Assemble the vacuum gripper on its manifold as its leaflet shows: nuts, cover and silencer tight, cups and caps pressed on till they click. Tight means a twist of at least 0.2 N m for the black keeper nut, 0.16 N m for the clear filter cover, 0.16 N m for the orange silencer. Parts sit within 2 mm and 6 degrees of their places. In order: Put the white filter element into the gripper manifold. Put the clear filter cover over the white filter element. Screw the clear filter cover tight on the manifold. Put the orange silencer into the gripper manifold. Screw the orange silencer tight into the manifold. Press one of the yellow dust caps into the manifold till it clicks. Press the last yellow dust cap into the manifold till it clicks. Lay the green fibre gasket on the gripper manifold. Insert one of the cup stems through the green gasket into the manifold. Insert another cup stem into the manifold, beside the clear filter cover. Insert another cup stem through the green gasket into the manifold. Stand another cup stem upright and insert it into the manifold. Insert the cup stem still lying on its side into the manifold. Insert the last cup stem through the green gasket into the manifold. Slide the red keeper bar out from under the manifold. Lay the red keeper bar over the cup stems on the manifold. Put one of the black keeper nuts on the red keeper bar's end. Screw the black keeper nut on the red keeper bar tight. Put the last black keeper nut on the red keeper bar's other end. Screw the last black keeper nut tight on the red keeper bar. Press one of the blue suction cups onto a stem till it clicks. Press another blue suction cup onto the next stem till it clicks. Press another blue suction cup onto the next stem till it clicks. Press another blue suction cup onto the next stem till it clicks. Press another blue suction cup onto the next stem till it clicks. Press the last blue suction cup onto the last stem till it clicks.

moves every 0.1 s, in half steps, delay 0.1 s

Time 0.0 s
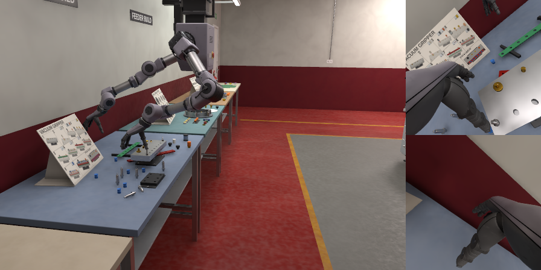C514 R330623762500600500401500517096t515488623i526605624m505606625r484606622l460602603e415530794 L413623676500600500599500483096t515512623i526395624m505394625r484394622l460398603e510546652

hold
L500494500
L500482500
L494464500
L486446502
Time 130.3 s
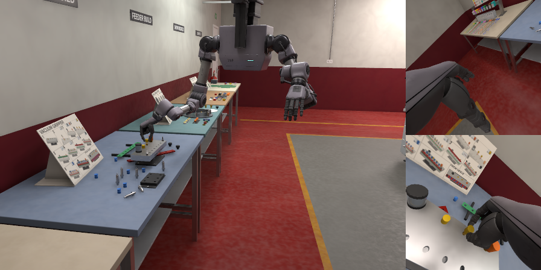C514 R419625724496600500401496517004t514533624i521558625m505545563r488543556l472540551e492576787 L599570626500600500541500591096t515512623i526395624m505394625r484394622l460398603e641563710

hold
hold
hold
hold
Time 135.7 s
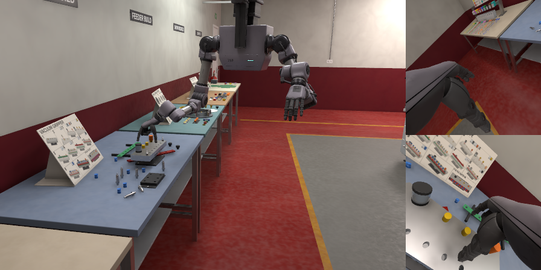C514 R420626724492600500401492510061t515495625i525598626m505543574r489540566l473538559e494576789 L599570626500600500541500591096t515512623i526395624m505394625r484394622l460398603e641563710

hold
hold
R491494508500502500500t500503501i499494501
R481488521500504500500t500506501i499491501
R462484539499508499500t500509501i499488501
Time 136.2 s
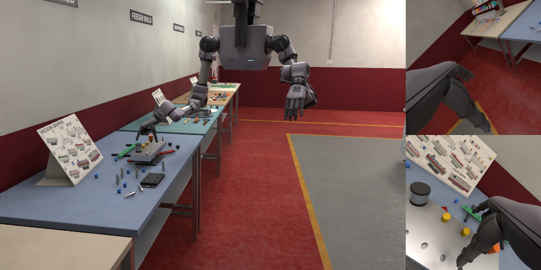C514 R419625725492600500401492511068t515489623i525601625m505543574r489540566l473538559e494576790 L599570626500600500541500591096t515512623i526395624m505394625r484394622l460398603e641563710

R448484555500510497500t500510501i499489499
R429488570500514494500t500510499i499489494
R422496580500516494500t500511494i499490489
R419512583500516494500t501511489i500491486
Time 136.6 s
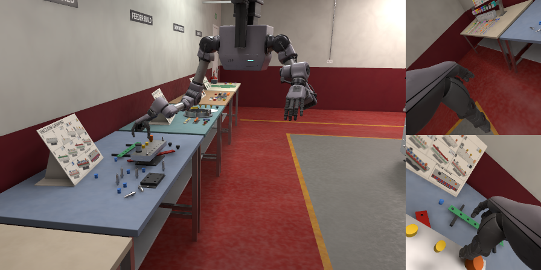C514 R407623737495600500402495519047t515502624i524585622m505543574r489540566l473538559e484573798 L599570626500600500541500591096t515512623i526395624m505394625r484394622l460398603e641563710

R425528577499516496500t500510486i499491490
R432552570499516496500t500510489i500496495
R442566558499514496500i500496498
R454570547500512497500i500497499
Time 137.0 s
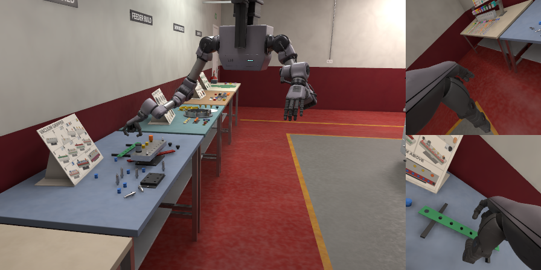C514 R392630753498600500405498530029t515516610i524576610m505543574r489540566l473538559e471567806 L598570626500600500541500591096t515512623i526395624m505394625r484394622l460398603e641563710

R468560533500510497500t500503499
R483546519t501505499i500498499
R493530507500504500500t500502500i500499500
R499512501t500502500i500498500
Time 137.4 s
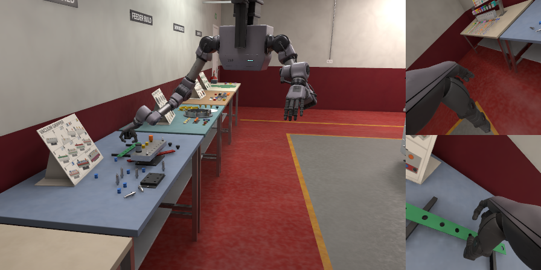C514 R386641759500600500407500536022t516521608i523573609m505543574r489540566l473538559e468566802 L599570626500600500541500591096t515512623i526395624m505394625r484394622l460398603e641563710

Rt500499501i500500501
Rt500499500
Ri500501500
R501502499
R500506500
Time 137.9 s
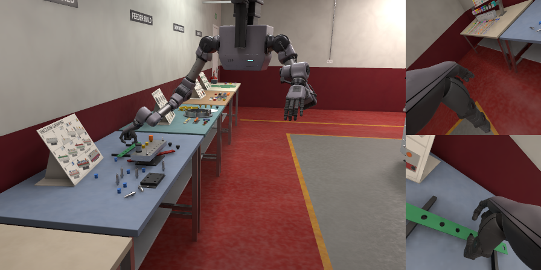C514 R386642759500600500407500536023t516521608i523572610m505543574r489540566l473538559e468567801 L598570626500600500541500591096t515512623i526395624m505394625r484394622l460398603e641563710

R500510500
R500518500
R501528499
R501532499
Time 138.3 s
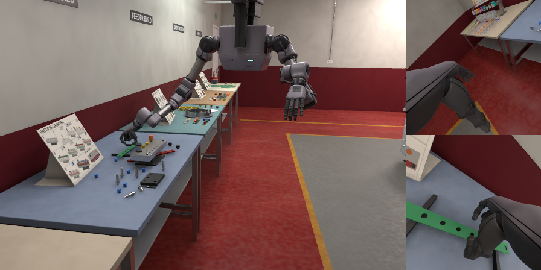C514 R386644759500600500407500536023t515520608i523573609m505543574r489540566l473538559e469567799 L598570626500600500541500591096t515512623i526395624m505394625r484394622l460398603e641563710

R500530500
R500522500
R500514500
R500506500
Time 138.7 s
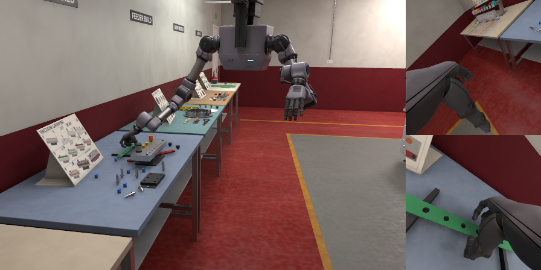C514 R386650759500600500407500536023t515520608i523573609m505543574r489540566l473538559e469568795 L599570626500600500541500591096t515512623i526395624m505394625r484394622l460398603e641563710

hold
R500500500500498500500
Rt500502500i500498500
Rt500506500i500495500
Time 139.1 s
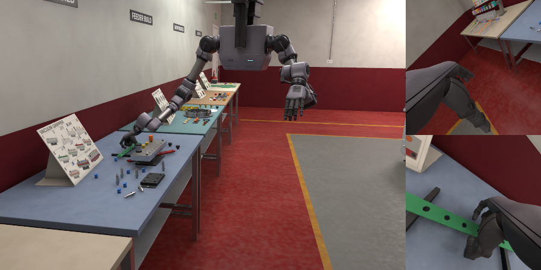C514 R386651759500600500407500536023t515520608i523573609m505543574r489540566l473538559e469568794 L598570626500600500541500591096t515512623i526395624m505394625r484394622l460398603e641563710

Rt500509500i499492500
Rt500510500i499490500
Rt500498500i500499500
R500502500t501500499i500498498m500500497r500500498l500500498
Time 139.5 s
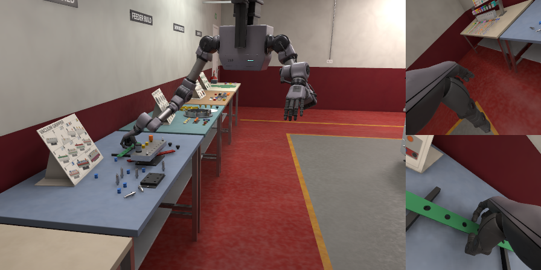C514 R386651759500600500407500535013t515527609i523566610m505543574r489540566l473538559e469568794 L599570626500600500541500591096t515512623i526395624m505394625r484394622l460398603e641563710

Rr500500497
Rt501503499i500497499m500500497l500500497
Ri500496499m500500497r500500497
Rt500504499m500500497r500500497l500500498
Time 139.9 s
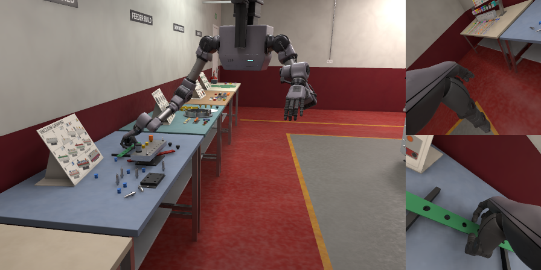C514 R386651759500600500407500535014t516526608i523566609m505543571r489540563l473538557e469568794 L598570626500600500541500591096t515512623i526395624m505394625r484394622l460398603e641563710

Rm500500497l500500498
R500500500m500500497r500500497l500500498
R501494499m500500497r500501498l500500498
R504484496
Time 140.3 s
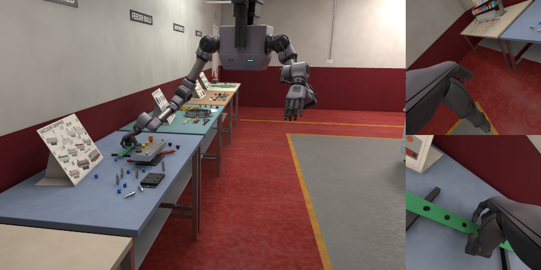C514 R386651759500600500407500536014t516526608i523565609m505543567r489540560l473538555e469568794 L598570626500600500541500591096t515512623i526395624m505394625r484394622l460398603e641563710

R513466488
R523450478i500496499m500501499r500501499l500501499
R538440464
R548434454
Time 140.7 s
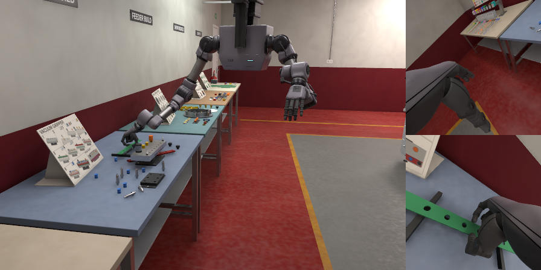C514 R388646757500600500407500536013t515526608i523565609m505543565r488541559l473538553e471568798 L598570626500600500541500591096t515512623i526395624m505394625r484394622l460398603e641563710

R555430445
R557428443
R558428442
R557436443
